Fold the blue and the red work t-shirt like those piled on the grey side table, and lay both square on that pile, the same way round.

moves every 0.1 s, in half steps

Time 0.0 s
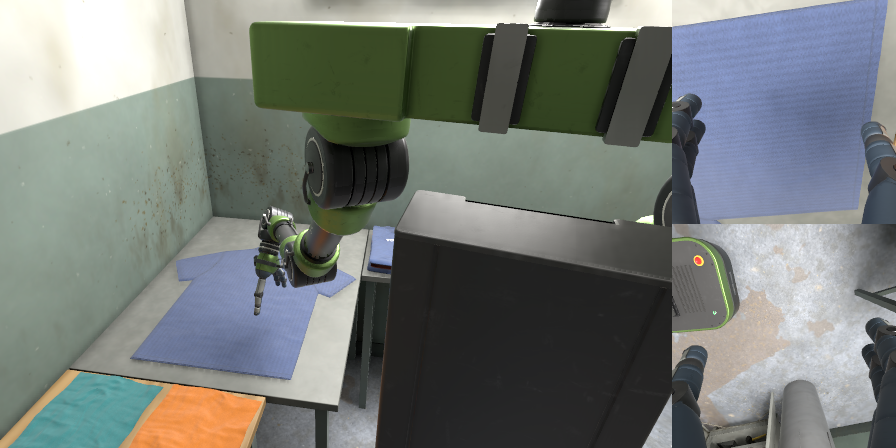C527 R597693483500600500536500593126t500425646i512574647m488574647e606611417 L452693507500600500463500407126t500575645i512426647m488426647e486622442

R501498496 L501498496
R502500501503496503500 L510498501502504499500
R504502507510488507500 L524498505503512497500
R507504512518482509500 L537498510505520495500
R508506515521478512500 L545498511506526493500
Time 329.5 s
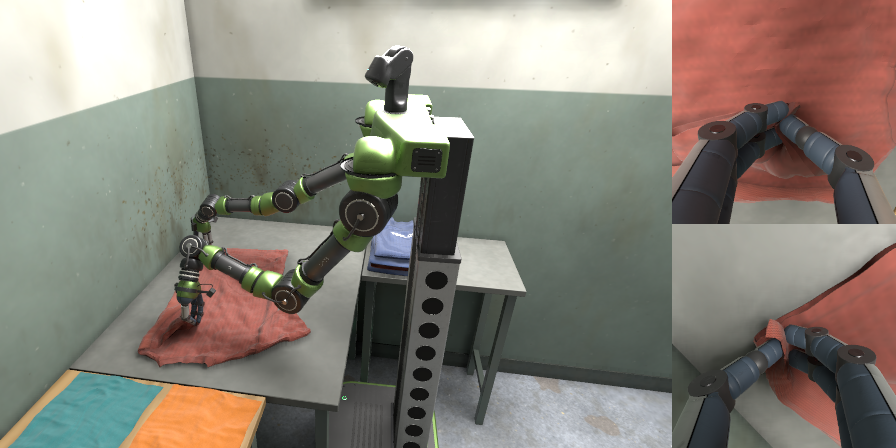C527 R359730639494600501585506448000t500491646i512508648m488509648e459653606 L389720510500600500478500402000t500505646i512495648m488495647e472680495

R507494498
R509488498
R511482499
R513478499501500498500
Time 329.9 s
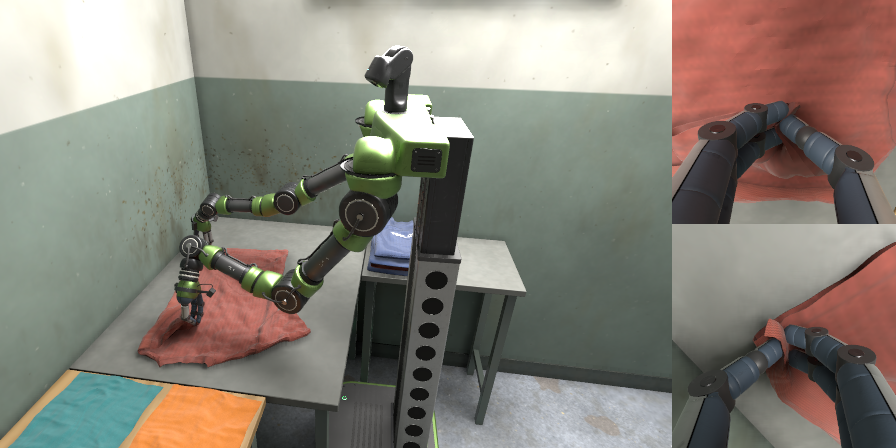C527 R360728639493600501585506448000t500491646i512508648m488509648e461655606 L389720510500600500478500402000t500505646i512495648m488495647e472680495

R515474498
R515472498
R518472497
R518474497
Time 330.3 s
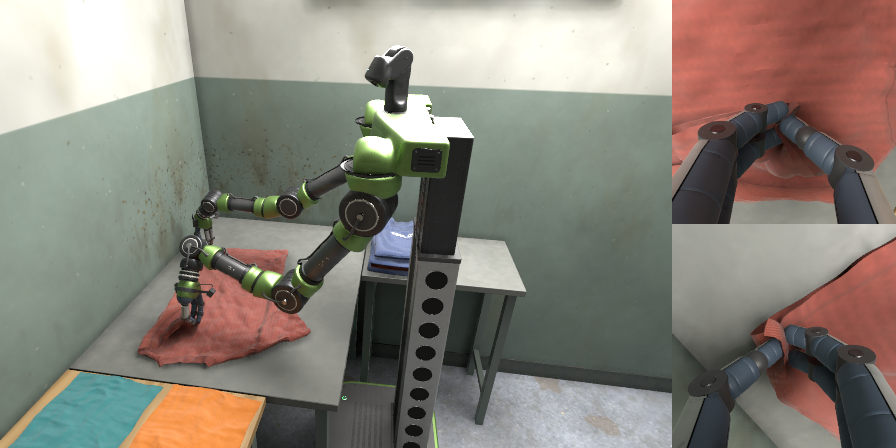C527 R362725639494600501585505448000t500491646i512508648m488509648e463659605 L389720510500600500478500402000t500505646i512495648m488495647e472680495

R515476498
R511480499
R509486498
R504490499
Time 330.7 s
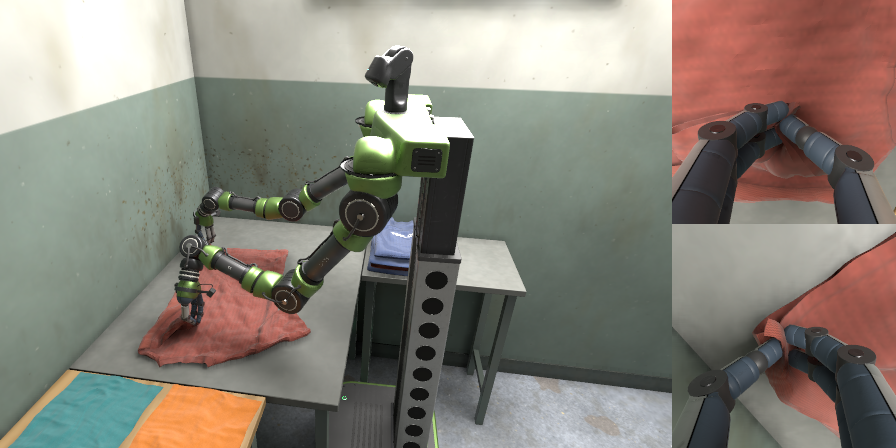C527 R363722639494600501585505448000t500491646i512508648m488509648e465662605 L389720510500600500478500402000t500505646i512495648m488495647e472680495

hold
hold
R501502498
R498506499
R496510501
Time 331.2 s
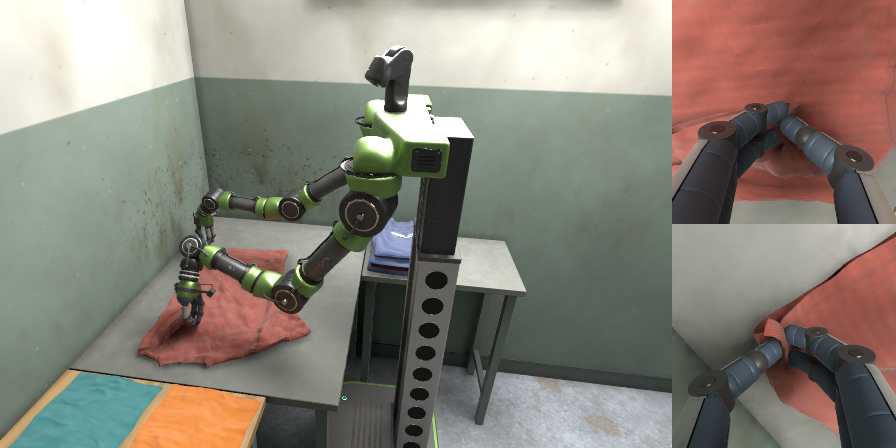C527 R363722639495600501585505448000t500491646i512508648m488509648e465661605 L389720510500600500478500402000t500505646i512495648m488495647e472680495

R494510500500500500500
R496506501
hold
hold
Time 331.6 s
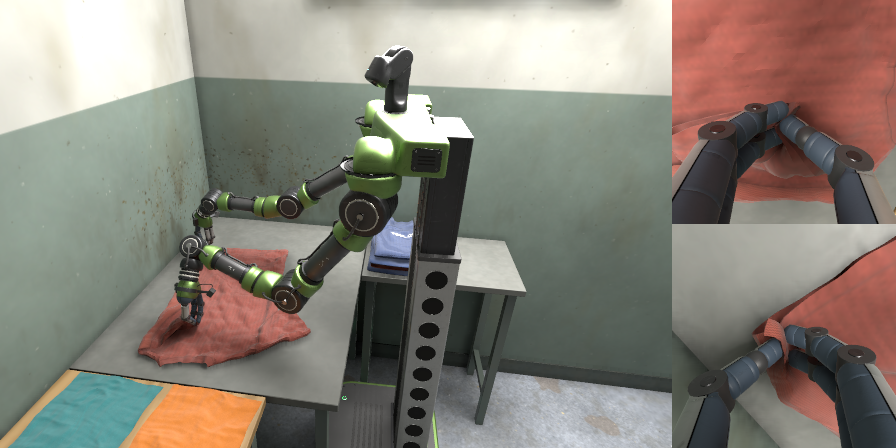C527 R362724639495600501585505448000t500491646i512508648m488509648e463659606 L389720510500600500478500402000t500505646i512495648m488495647e472680495

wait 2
Rt500532480i500477487m500476487
Rt500531482i500509499m500510499
hold
Ri500510499m500510499
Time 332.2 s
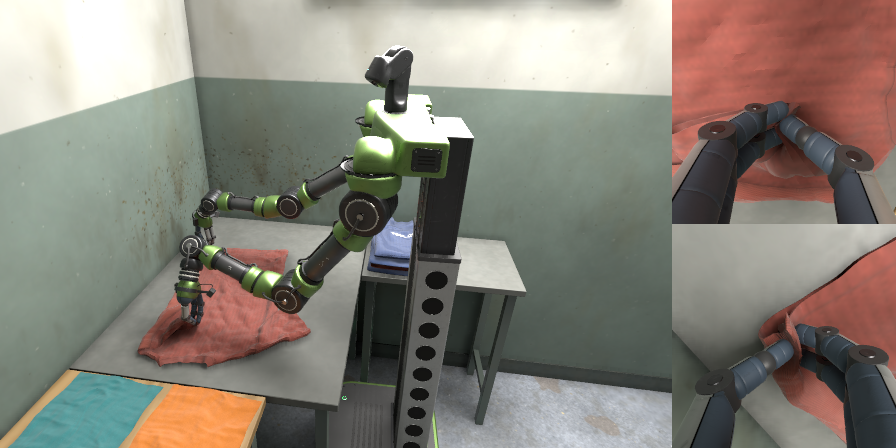C527 R362724639495600501585505448000t500504641i512520649m488521648e463659606 L389720510500600500478500402000t500505646i512495648m488495647e472680495

Ri500501498
hold
hold
hold
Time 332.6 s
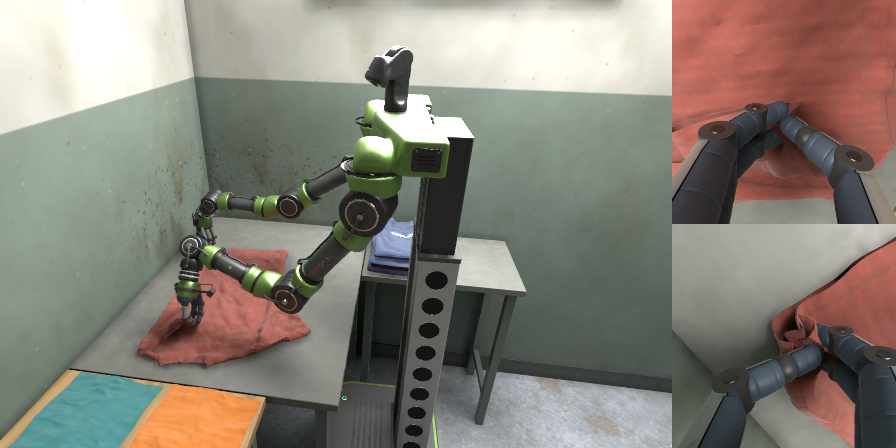C527 R362724639495600501585505448000t500519631i512525648m488527648e463659606 L389720510500600500478500402000t500505646i512495648m488495647e472680495

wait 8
R504494499
R508488500501500498500
R513482499499500496500
R515478500
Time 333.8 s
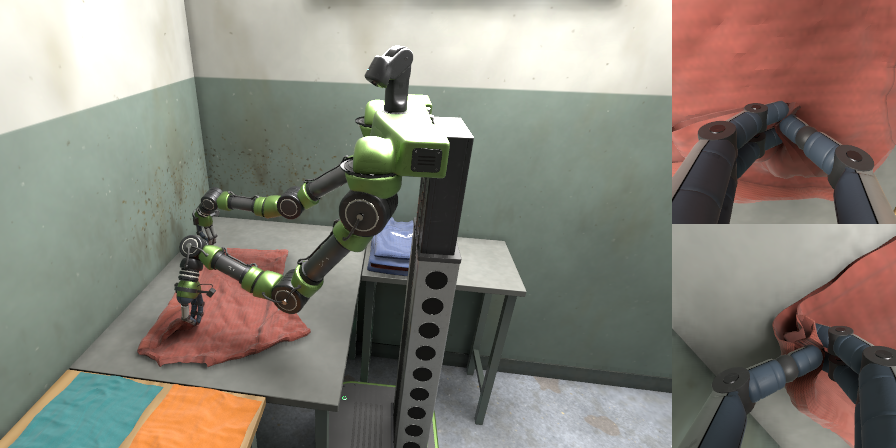C527 R363722639496600501585504448000t500519631i512525648m488527648e464660606 L389720510500600500478500402000t500505646i512495648m488495647e472680495

R516476500500500494500
R516474500500500494500
R515476500
R513480499499500496500
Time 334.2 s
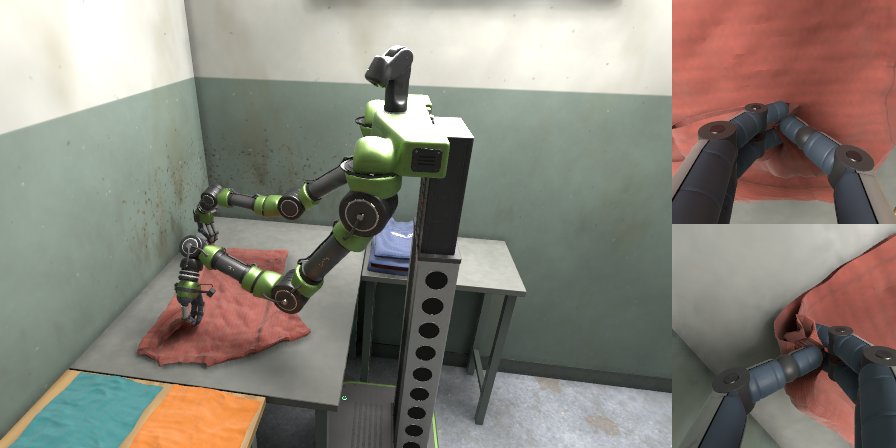C527 R365719640499600500585501448000t500519631i512525648m488527648e464660606 L389720510500600500478500402000t500505646i512495648m488495647e472680495

R510486501
hold
hold
hold
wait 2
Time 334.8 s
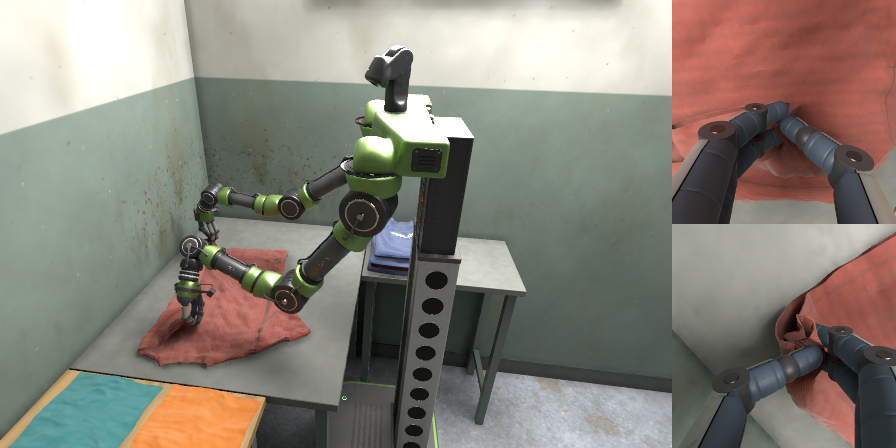C527 R366718640500600500585500448000t500519631i512525648m488527648e464661606 L389720510500600500478500402000t500505646i512495648m488495647e472680495

R509498498 L505498497499500504500
R513498497 L509498498500500506500
R521498500 L513500497500502508500
R523498500 L515498498501502511500
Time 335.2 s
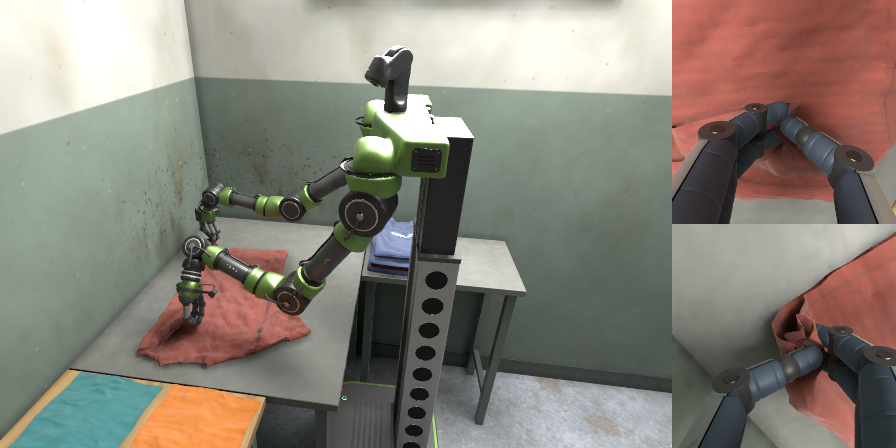C527 R367718640500600500585500448000t500519631i512525648m488527648e466662606 L390720510497600500478500403000t500505646i512495648m488495647e474681495

R527500501 L519500497501504513500
R529502502 L521500498502504515500
R529502502 L525502499502504515500
R529504502 L527502499501504517500
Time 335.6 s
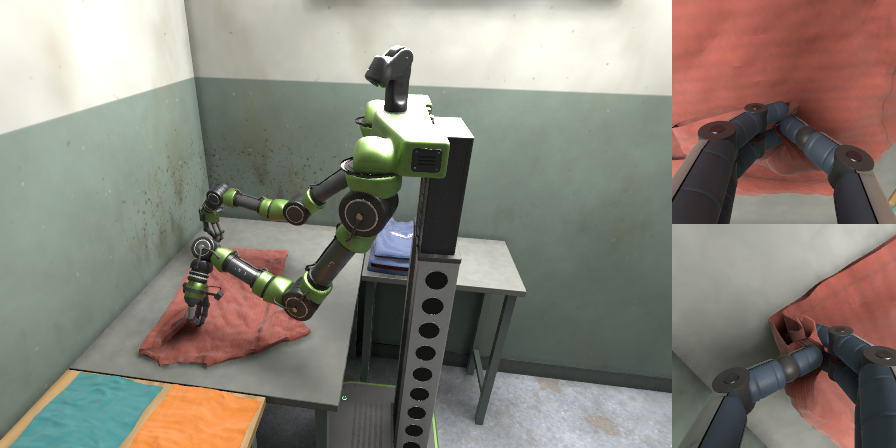C527 R371719640500600500585500448000t500519631i512525648m488527648e469666605 L393720510489599501476499403000t500505646i512495648m488495647e480685493

R525506501 L530504498501504517500
R520508502 L530504498501504519500
R516512500 L532506499503504519500
R514514502 L534508499501506519500
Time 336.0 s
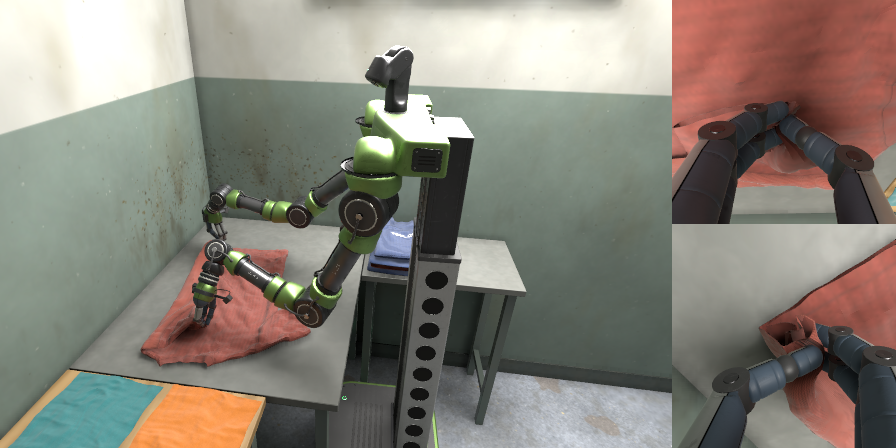C527 R374720640500600500585500448000t500519631i512525648m488527648e472669605 L397721510480598502474497404000t500505646i512495648m488495647e488689491

R512520501 L534514499501506517500
R510522501 L532516499501504517500
R508522500 L530520498502504515500
R506522500 L527520499502502515500
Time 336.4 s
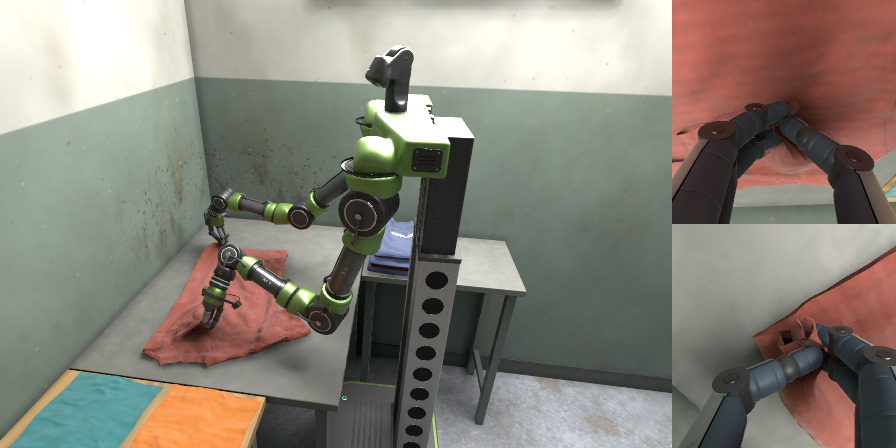C527 R375724641500600500585500448000t500519631i512525648m488527648e473670605 L402724510471596504472495404000t500505646i512495648m488495647e497693488

R504520501 L525518499501502513500
R504518499 L521514500501502511500
L515510498500502506500
hold
